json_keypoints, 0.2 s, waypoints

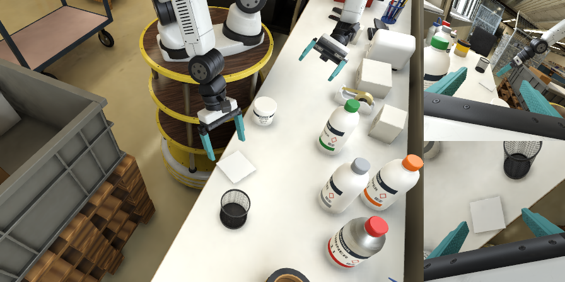R 567 -123 115, 36 13 -93, 31 -95 -1, 110. L 422 260 222, 55 -83 -7, -79 -55 27, 110. Camera 1025 -338 773, -58 21 -78, 33 94 1
{"right": {"points": [524.7, -138.1, 226.3, 547.2, -60.8, 116.2, 587.5, -184.3, 114.4]}, "left": {"points": [355.3, 359.7, 231.0, 370.2, 224.3, 239.8, 473.1, 295.8, 205.2]}}

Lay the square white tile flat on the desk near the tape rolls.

{"right": {"points": [539.0, -107.4, 197.4, 558.0, -34.1, 83.9, 595.1, -158.7, 84.0]}, "left": {"points": [355.4, 359.9, 231.0, 370.1, 224.5, 239.7, 473.2, 295.9, 205.2]}}
